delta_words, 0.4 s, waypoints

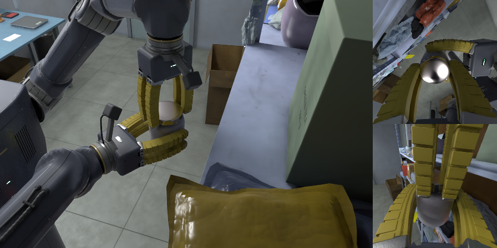R -20 439 501, 76 5 64, 64 1 -76, 74. L -28 397 494, 1 100 0, -79 1 -61, 61. Camera 1888, 2 65 76, 100 -3 0

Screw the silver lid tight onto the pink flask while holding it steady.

R up 1 tipaway 0 close 19 L right 1 cw 49 close 12
